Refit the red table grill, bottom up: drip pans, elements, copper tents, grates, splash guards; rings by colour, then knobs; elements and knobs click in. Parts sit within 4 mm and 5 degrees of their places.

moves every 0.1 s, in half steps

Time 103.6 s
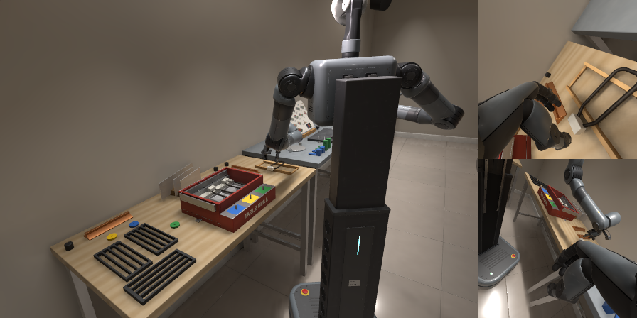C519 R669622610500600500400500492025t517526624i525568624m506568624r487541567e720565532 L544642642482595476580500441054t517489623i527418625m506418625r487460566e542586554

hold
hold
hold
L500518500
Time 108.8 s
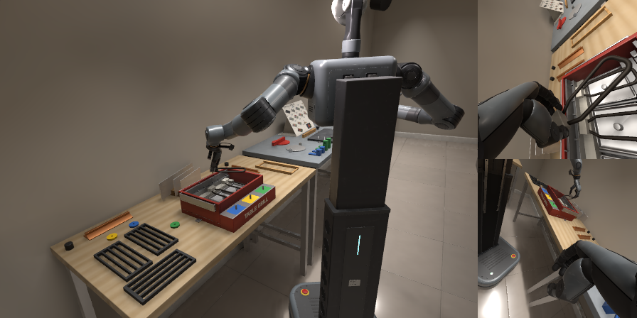C519 R669622609500600500400500492025t517526624i525568624m506568624r487541567e720565532 L463618557472596502487498401032t518479623i526429625m506430624r486457556e515539463

L449496445500540497500e504510501
L451496446500540497500e503528510
L452498447498538499500e501544518
L454508448498538499500e497554528
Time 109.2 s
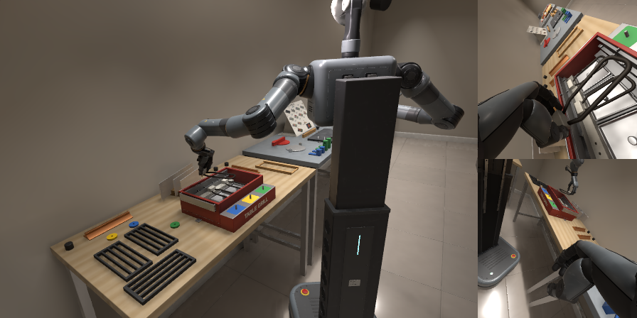C519 R669622609500600500400500492025t517526624i525568624m506568624r487541567e720565532 L453617547474596509463498407032t518479623i526429625m506430624r486457556e516544464

L459520452498536499500e488552536
L466534462498532499500e480536537
L473548470498526499500
L482568481498516499500
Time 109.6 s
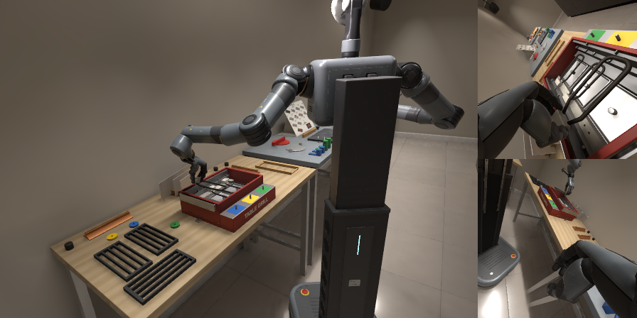C519 R669622609500600500400500492025t517526624i525568624m506568624r487541567e720565532 L445626538478596515441499420032t518479623i526429625m506430624r486457556e513553472

L488578489500508500500
L496572495
L501558498
L503532500497500500500
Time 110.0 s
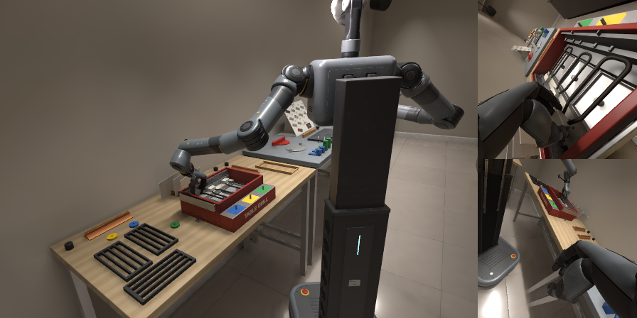C519 R669622610500600500400500492025t517526624i525568624m506568624r487541567e720565532 L444640537478596516439499421032t518479623i526429625m506430624r486457556e511559479

hold
hold
hold
L497504500498504499500
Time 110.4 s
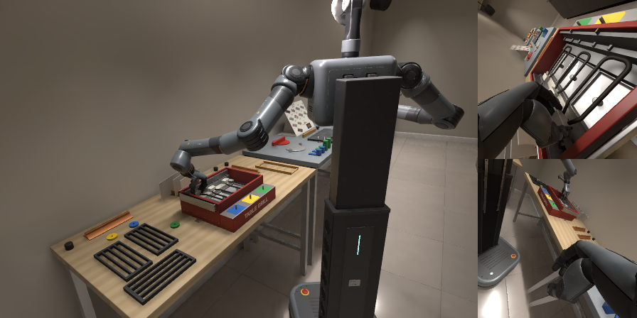C519 R669622609500600500400500492025t517526624i525568624m506568624r487541567e720565532 L444640537478596515438498421032t518479623i526429625m506430624r486457556e511559479

L495508504500506497500
L495510504500504497500
L496508502
L500508500t508446470m500527487
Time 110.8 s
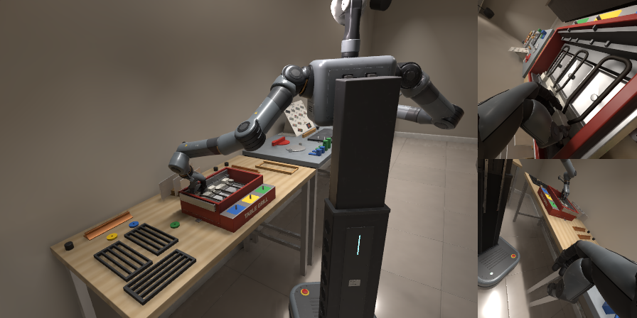C519 R669622610500600500400500492025t517526624i525568624m506568624r487541567e720565532 L443642538480597515436499423032t518479623i526429625m506430624r486457556e509560482

L502508501
L503514500
L500518500
L500518500
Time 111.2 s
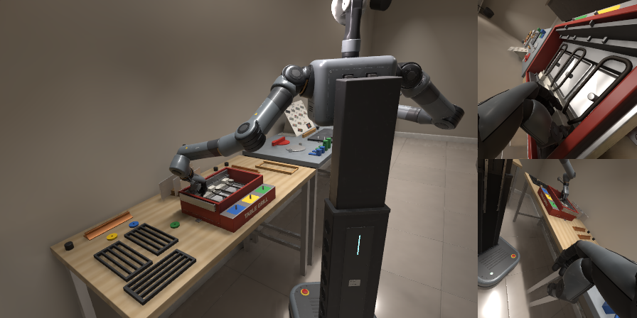C519 R669622609500600500400500492025t517526624i525568624m506568624r487541567e720565532 L443646538480597515436499423032t517479623i526429625m506430624r486457556e508561483

L500514500
hold
hold
hold
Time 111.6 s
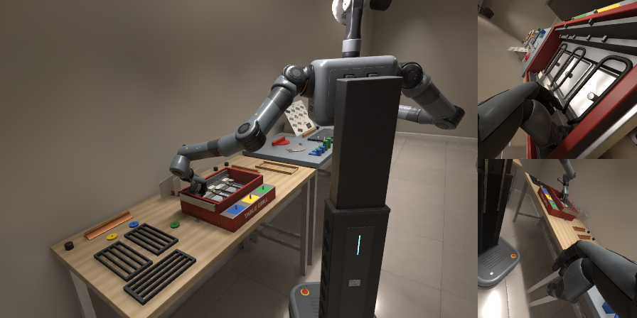C519 R669622609500600500400500491025t517526624i525568624m506568624r487541567e720565532 L443646538479597515436499423032t517479623i526429625m506430624r486457556e508562484

L500510500498496499500
L500512500498494499500
L500518500
L500524500
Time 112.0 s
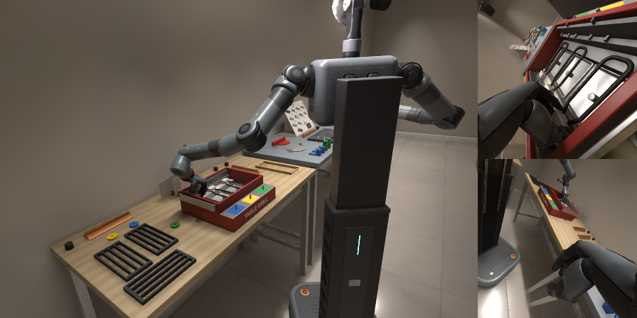C519 R670622609500600500400500491025t517526624i525568624m506568624r487541567e720565532 L443646538479597515438499421032t517479623i526430625m506430624r486457556e509562484

L500528500
L500532500
L498532499
hold
hold
